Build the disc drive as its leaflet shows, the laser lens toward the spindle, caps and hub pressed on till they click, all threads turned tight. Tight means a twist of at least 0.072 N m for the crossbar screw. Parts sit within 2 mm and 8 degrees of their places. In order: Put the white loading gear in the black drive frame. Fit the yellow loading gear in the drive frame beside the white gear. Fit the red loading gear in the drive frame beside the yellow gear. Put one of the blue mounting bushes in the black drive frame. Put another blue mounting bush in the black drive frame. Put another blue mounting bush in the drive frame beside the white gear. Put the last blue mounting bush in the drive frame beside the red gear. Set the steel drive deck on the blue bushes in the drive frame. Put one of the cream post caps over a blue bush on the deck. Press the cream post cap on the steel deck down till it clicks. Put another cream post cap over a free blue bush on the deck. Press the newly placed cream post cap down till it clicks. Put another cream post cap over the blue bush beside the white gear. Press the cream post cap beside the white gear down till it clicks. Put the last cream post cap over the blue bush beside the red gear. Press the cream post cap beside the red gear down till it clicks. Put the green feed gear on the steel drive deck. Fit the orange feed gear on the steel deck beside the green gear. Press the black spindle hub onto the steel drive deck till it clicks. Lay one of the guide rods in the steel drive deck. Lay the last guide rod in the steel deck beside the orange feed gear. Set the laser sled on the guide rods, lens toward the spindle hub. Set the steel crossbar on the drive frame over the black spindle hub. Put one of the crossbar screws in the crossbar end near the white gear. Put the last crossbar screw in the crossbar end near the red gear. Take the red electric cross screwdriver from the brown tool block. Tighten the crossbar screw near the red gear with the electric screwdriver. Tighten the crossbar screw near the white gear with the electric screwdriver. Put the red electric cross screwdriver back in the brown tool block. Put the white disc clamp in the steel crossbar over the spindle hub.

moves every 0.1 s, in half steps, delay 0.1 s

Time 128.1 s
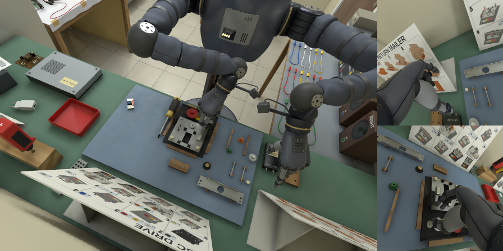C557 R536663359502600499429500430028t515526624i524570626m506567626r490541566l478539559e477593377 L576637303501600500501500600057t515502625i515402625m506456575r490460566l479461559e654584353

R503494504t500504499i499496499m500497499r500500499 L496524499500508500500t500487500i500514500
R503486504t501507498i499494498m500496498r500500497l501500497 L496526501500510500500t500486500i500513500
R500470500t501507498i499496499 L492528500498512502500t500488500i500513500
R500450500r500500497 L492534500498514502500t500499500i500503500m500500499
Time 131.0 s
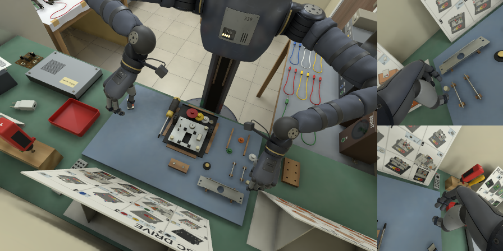C557 R461637350501600500429501430020t515530624i524564625m506565625r490540566l479539560e428580430 L569668302499600496538504592019t515478624i516429625m506457574r490460566l478461560e653598352

L500512500t500496500i500503500
L500504500
Lt500497500i500503500
Lt500497500i499503500
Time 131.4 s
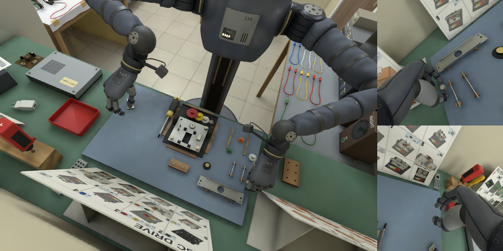C557 R461637350501600500429501430020t515530624i524564625m506565625r490540566l479539560e428580430 L569671302498600497539503592013t515473624i516432625m506457574r490460566l478461560e653600352

Lt499497500
Lt500497500i500503500
Lt500497500i500504500
Lt500497500
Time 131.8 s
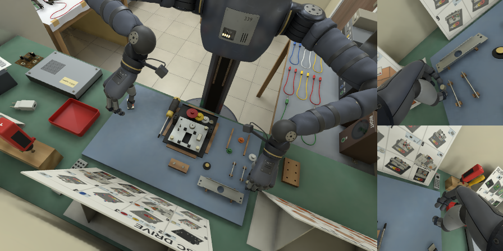C557 R461637350501600500429501430020t515530624i524564625m506565625r490540566l479539560e428580430 L569671302498600497539503592008t515469624i515435625m506457574r490460566l478461560e653600352

Lt500497500i500504500
Lt500497500i501504500
Lt500497500
Lt500496500i501504500
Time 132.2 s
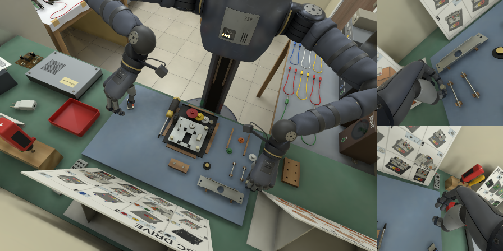C557 R461637350501600500429501430020t515530624i524564625m506565625r490540566l479539560e428580430 L569671302498600497539503592002t515466624i516440625m506457574r490460566l478461560e653600352

Lt500498499i500503499
Lt501494498i501507498m500500497r500500498l501499498
Lt501490496i501510496r500500497l501499497
Lm500500497
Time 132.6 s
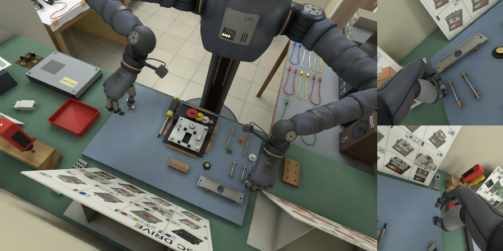C557 R461637350501600500429501430020t515530624i524564625m506565625r490540566l479539560e428580430 L569671302498600497539503592001t515465624i516441625m506457574r490460566l478461559e653600352

Lt501489497i501510497m500500497r500500497l501500497
Lm500500497r500500497
Lt501490497i502509497m500500497l500500498
L500494500t501492497i502508497m500500497r500500497l500500498
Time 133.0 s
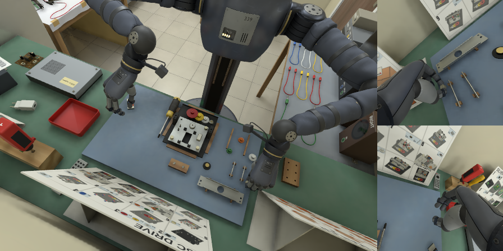C557 R461637350501600500429501430020t515530624i524564625m506565625r490540566l479539560e428580430 L569671302498600497539503592000t515464624i516441625m506456570r490460562l479461555e653600352

L500484500t500493498m500500497l500500498e502484500
L500464500t501493498i501507498m500500497r500499497l500499498
L497446505t501494498i500506498m500500497l500499498
L480438522m500499498
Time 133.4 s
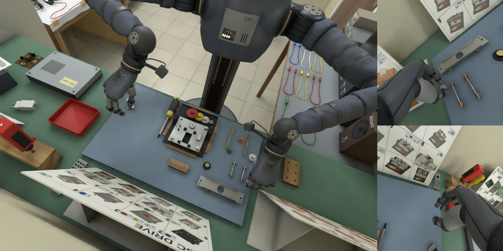C557 R461637350501600500429501430020t515530624i524564625m506565625r490540566l479539560e428581430 L569667302498600497539503592001t515465624i517442625m507456566r490460559l479460553e654597352

L459440542r500499499l500499499
L442458558r499498499l500499500
L432480568t501494499i501505499r499499500e453488476
L426494571e440494473
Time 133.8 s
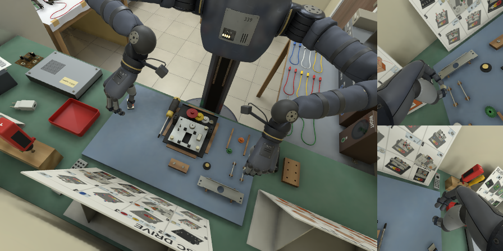C557 R461637350500600500429501430020t515530624i524564625m506565625r490540566l479539560e428581430 L562655311498600497539503592001t515465624i516441625m507455564r490458557l478459552e651593350

L426498571m500500501e430496473
L428500573
L428500573
L428502573
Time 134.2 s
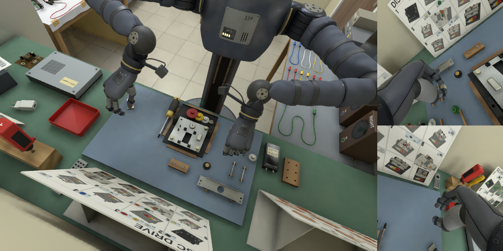C557 R461637350501600500429501430020t515530624i524564625m506565625r490540566l479539560e428580430 L546654326498600497539503592001t515464624i516441626m507455565r489458557l478459552e636592345

L426500573e410504485
L426500573e405498492
Re500502502 L428500573e402502496
L428500573e403508502
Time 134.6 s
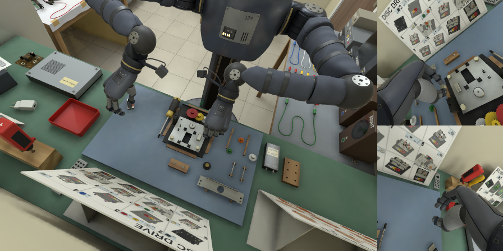C557 R461637350500600500429501430020t515530624i524564625m506565625r490540566l479539560e428580430 L530654343498600497539503592001t516464624i516441626m507455565r489458557l478459552e617593342

L428502571e400508509
L434516568e405520516
L442524560e420520517
L463534540500498500500
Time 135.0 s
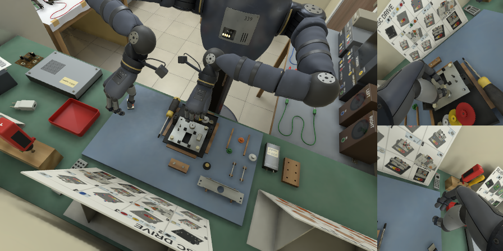C557 R461637350500600500429501430020t515530624i524564625m506565625r490540566l479539560e428579430 L515655358499600497539503592001t516464624i516441626m507455565r489458557l478459552e595595344

L485538517
L496526503
hold
L502502500
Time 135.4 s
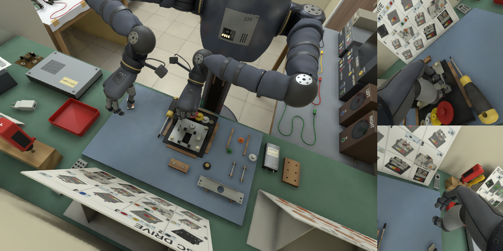C557 R461637350501600500429501430020t515530624i524564625m506565625r490540566l479539560e428580430 L510662364499600497538503593001t516464624i516441626m507455565r489458557l478459552e587600346

hold
hold
L500502502498500502500
L502504502496500503500
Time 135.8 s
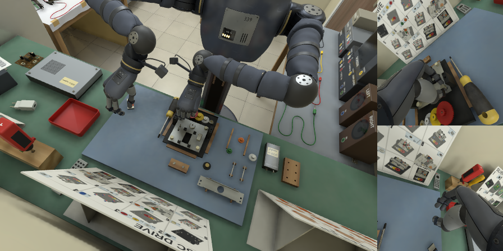C557 R461637350501600500429501430020t515530624i524564625m506565625r490540566l479539560e428580430 L510663364499600497538503593001t516464624i516441626m507455565r489458557l478459552e588600346

L502506502496500501500
L500508502
L500510500
L500508500
